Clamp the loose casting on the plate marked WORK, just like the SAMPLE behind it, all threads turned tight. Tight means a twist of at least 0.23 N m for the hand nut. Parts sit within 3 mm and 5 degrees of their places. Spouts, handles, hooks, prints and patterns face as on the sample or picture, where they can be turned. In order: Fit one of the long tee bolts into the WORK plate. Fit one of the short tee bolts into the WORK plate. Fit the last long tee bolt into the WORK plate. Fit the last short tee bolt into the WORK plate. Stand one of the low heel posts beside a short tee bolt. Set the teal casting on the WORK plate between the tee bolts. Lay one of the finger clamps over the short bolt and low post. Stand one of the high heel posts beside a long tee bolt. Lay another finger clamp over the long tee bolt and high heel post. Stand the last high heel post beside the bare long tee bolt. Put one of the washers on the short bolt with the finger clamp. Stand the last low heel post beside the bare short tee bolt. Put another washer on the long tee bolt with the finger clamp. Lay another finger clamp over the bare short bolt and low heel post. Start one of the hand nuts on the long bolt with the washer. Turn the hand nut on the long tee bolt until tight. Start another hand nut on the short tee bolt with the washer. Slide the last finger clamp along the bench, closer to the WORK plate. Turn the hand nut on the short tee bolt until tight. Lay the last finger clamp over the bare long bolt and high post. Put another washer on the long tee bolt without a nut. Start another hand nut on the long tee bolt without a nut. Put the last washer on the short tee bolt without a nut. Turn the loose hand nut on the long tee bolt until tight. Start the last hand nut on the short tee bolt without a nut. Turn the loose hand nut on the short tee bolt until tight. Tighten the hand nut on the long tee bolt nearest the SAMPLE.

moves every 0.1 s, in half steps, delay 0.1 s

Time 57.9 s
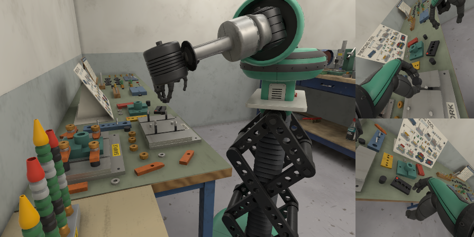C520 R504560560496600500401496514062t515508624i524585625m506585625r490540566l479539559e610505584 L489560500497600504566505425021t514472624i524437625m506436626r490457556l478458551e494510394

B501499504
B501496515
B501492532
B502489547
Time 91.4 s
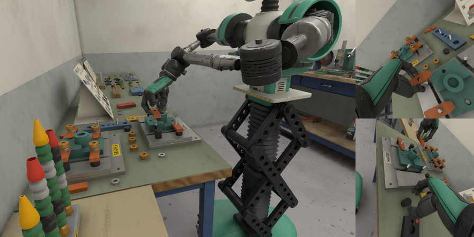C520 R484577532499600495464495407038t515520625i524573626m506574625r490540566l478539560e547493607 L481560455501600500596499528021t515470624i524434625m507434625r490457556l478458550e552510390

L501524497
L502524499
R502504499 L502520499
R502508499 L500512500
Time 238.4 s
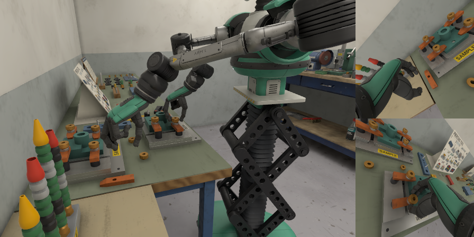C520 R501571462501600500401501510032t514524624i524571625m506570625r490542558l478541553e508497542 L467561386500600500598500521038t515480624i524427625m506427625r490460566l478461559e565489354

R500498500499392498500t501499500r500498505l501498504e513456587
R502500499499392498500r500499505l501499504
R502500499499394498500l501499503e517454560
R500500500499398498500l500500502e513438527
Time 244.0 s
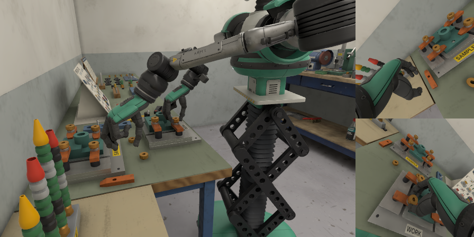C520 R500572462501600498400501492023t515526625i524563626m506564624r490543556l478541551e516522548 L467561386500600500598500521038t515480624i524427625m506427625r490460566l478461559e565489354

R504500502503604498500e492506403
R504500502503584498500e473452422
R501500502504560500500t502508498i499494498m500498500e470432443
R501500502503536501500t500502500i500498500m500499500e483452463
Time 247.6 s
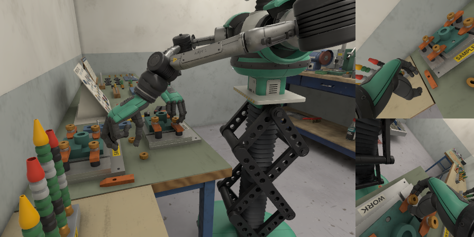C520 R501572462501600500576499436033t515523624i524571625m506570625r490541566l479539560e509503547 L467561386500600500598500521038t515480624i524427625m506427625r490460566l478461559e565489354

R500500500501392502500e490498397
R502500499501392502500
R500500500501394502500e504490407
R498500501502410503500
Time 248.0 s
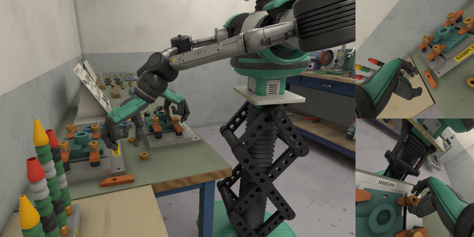C520 R501572462502600498599498510033t515523624i524571625m506570625r490541566l479539560e509503527 L467561386500600500598500521038t515480624i524427625m506427625r490460566l478461559e565489354

R498500501502430503500t500501500e510510453
R498500501502454503500t500505500i500496500m500496500
R498500501502476503500t500505500e506514487
R498500501501490502500t500505500i500495500m500496500
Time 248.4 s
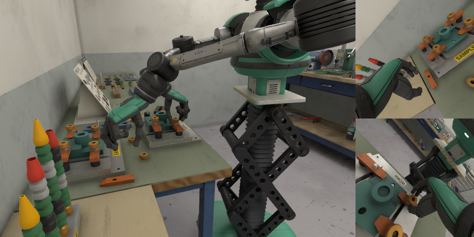C520 R501572462502600499586499551031t515524625i524570625m506570625r490541566l479539560e510504520 L467561385500600500598500521038t515480624i524427625m506427625r490460566l478461559e565489354

Rt500501500i500495500m500496500
Ri500495500m500496500
Rt500504499i499500500m499500500
Rt501511497i499499499m500500499r500500498l500500498
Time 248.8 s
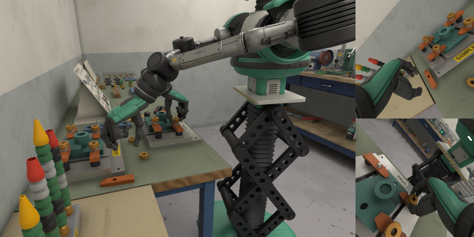C520 R501572462501600499583500555024t515525625i524564626m506565625r490541566l479539560e510505520 L467561386500600500598500521038t515480624i524427625m506427625r490460566l478461559e565489354

R500500500500502500500t501515496i499497498m500498498r500500497
R503498501500518500500t501512497i499495498m500495498l501500497
R503498501500540500500i499494499r500500497
R503498501500568500500r500500497l501501497
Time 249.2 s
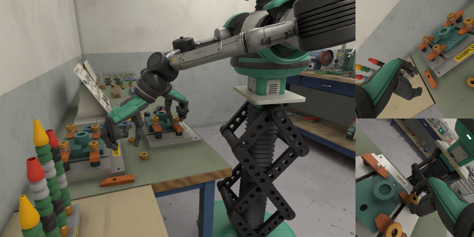C520 R501572462501600499588500547023t515529624i524566625m506566625r490541563l479539557e510506522 L467561385500600500598500521038t515480624i524427625m506427625r490460566l478461559e565489354

R503498501500592500500e495516570
R503500501500604500500r500500497l500500498
R500500500498606501500l500500498e504512598
R500500500498606501500
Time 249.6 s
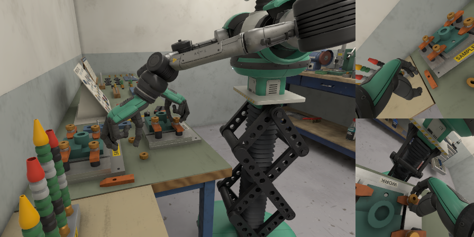C520 R501572462500600500598500480023t515528624i524566625m506566625r490540560l479540554e510509540 L467561386500600500598500521038t515480624i524427625m506427625r490460566l478461559e565489354

R502500499499608498500r500501497l500501498
R502500499499608498500e520496594
R500500500498606501500
R500500500498600501500
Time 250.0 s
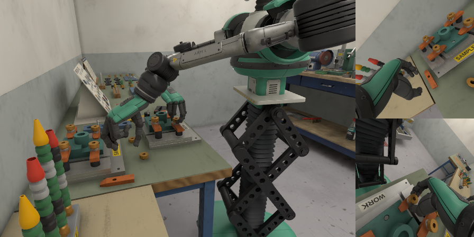C520 R501572462501600500562500421023t514528624i524565625m506566625r490541557l479540552e513510555 L467561386500600500598500521038t515480624i524427625m506427625r490460566l478461559e565489354

R500500500498592501500t502511498r499501499l500501499
R500500500500586500500
R500500500500582500500e511506521
R500500500500582500500
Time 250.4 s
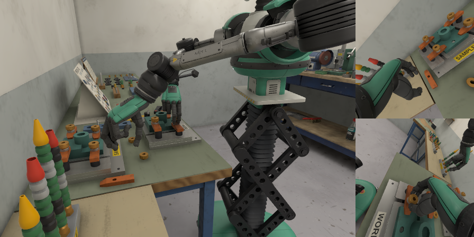C520 R501572462500600500496500400023t514528624i524565625m506566625r490542556l478541551e516506567 L467561386500600500598500521038t515480624i524427625m506427625r490460566l478461559e565489354

R500500500500590500500
R497500499500602500500
R497500499498608501500
R498500501501608502500e493552431
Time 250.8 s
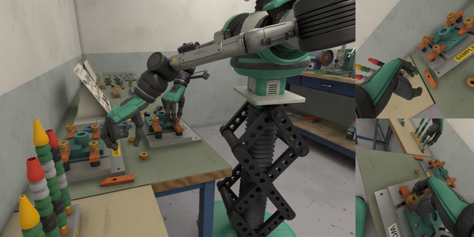C520 R501572462502600499428501431023t514528625i524565625m506566625r490542556l478542551e518517564 L467561386500600500598500521038t515480624i524427625m506427625r490460566l478461559e565489354

R498500501503608501500
R498500501503608501500e494546402
R501500502503600501500t503511497r500501500
R501500502503588501500e507534415
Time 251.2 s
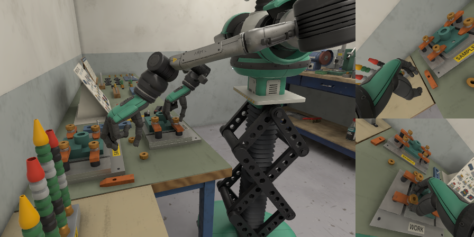C520 R500572462501600498400501503023t514528625i524565625m506566625r490542556l478542551e517527546 L467561386500600500598500521038t515480624i524427625m506427625r490460566l478461559e565489354

R503500501503580501500e484484424
R503500501502568499500e462430434
R499500503503558498500t502509498i499496499m500496499e461418444
R499498503503540498500t501503499i500498499m500499499e479444461
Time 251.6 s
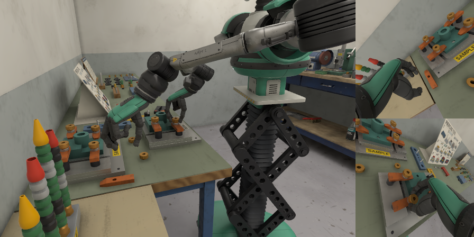C520 R501572462500600498416501555023t515528624i524566626m506566625r490543556l478542551e512517532 L467561386500600500598500521038t515480624i524427625m506427625r490460566l478461559e565489354

R499498503503522501500t500499500i500501500m500501500e491474479
Rt500499500i500501500m500501500
Rt500499500i500502500m500502500
Rt500498500i500503500m500503500
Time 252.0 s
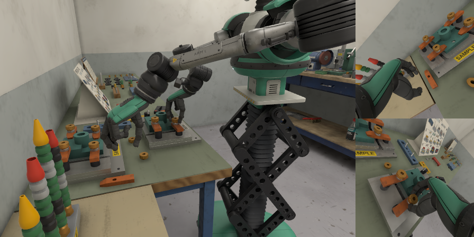C520 R501572463500600500425500566026t515526625i524567625m506567625r490543556l478542551e511514530 L467561385500600500598500521038t515480624i524427625m506427625r490460566l478461559e565489354

Rt500497500i500504500m500504500
Rt500497500m500502500
hold
R502500499500496500500r500498502l500499501
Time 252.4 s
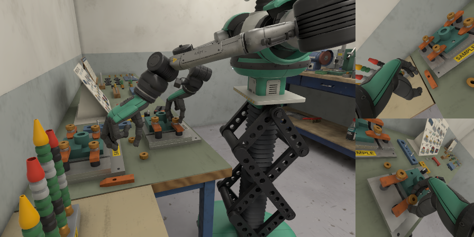C520 R501572463500600500425500566033t515523625i524571625m506570625r490543556l478542551e511514530 L467561386500600500598500521038t515480624i524427625m506427625r490460566l478461559e565489354

R500498500499476498500r500499504l501498505e489466509
R498498501499452498500l500499504e484446527
R498498501500424500500r500499506l500499503
R500500500502404499500l500500502
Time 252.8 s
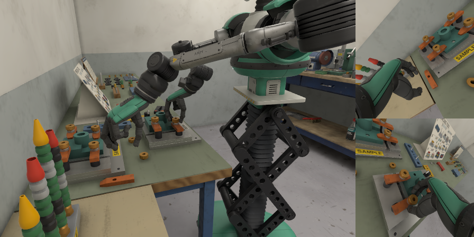C520 R500572462501600499411501545033t515522625i524571625m506570625r490541560l478540555e509506536 L467561385500600500598500521038t515480624i524427625m506427625r490460566l478461559e565489354

R500500500502396499500m500501501r500499505
R500498500500394500500r500500502l501500502
R500498500497392499500r500500502e514460588
R503498501499392498500l500500502
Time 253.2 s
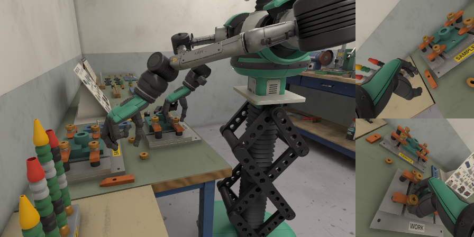C520 R500572462501600500402501479034t515522625i524571625m506571626r490540565l478540557e509499549 L467561386500600500598500521038t515480624i524427625m506427625r490460566l478461559e565489354

R503498501499392498500i500499500l500500502e516448558
R500500500499400498500
R497498499497424499500
R497496499497448499500e501448490
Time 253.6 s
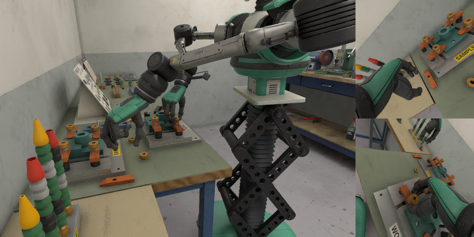C520 R501572462501600501452501412034t515522625i524571625m506571626r490540566l478540559e512486561 L467561386500600500598500521038t515480624i524427625m506427625r490460566l478461559e565489354

R499498498499458498500
R500500500500460500500
R497498499500462500500e498470475
R497498499500460500500e498522508
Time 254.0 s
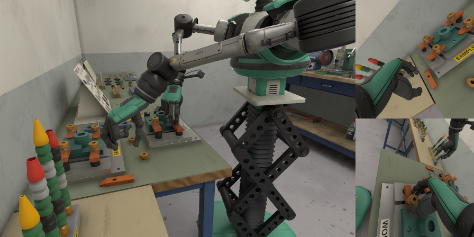C520 R501572462501600500483500401034t515522625i524570625m506571626r490540566l478540559e512476556 L467561385500600500598500521038t515480624i524427625m506427625r490460566l478461559e565489354

R500500500500454500500
R504504502499450498500e502590532
R501498502500450500500e504590521
R499500503500444500500
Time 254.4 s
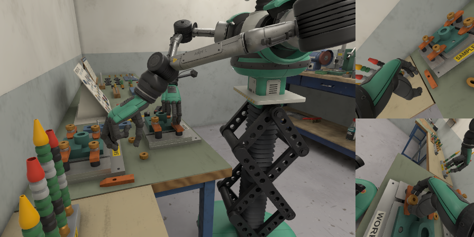C520 R501572462501600500517500401034t515522625i524570625m506571626r490540566l478540559e512492561 L467561386500600500598500521038t515480624i524427625m506427625r490460566l478461559e565489354

R500500500500424500500
R501500497500404500500
R501500497500396500500
R500500500500394500500e484512405
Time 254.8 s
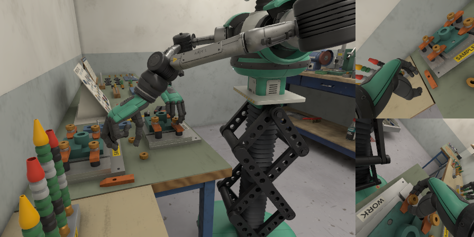C520 R501572462501600500570499428034t515522625i524570625m506571626r490540566l478540559e510503550 L467561386500600500598500521038t515480624i524427625m506427625r490460566l478461559e565489354

R500500500500392500500
R500500500501392502500e495494396
R500500500502392503500
R500498500502400503500
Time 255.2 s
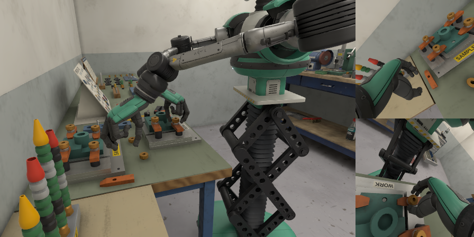C520 R501572462502600499599498490034t515522625i524570625m506571626r490540566l478540559e508503534 L467561386500600500598500521038t515480624i524427625m506427625r490460566l478461559e565489354

R498500501501420502500e508502442
R497500502502442503500t500505500i500496500m500495500e508514464
R498500501502466503500t500506500i500495500m500494500
R501500502501484502500i500495500m500494500e503510491
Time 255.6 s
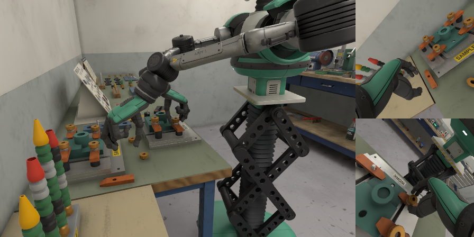C520 R501572462501600499587499549032t515523625i524570626m506570626r490540566l478540559e510504521 L467561385500600500598500521038t515480624i524427625m506427625r490460566l478461559e565489354

Rt500505500i500494500m500494500
R500500500t500502499i500499499m500499499
Rt501507498i499498499m500498498r500500499
Rt501512497i499497499m500497498r500500497l501500498
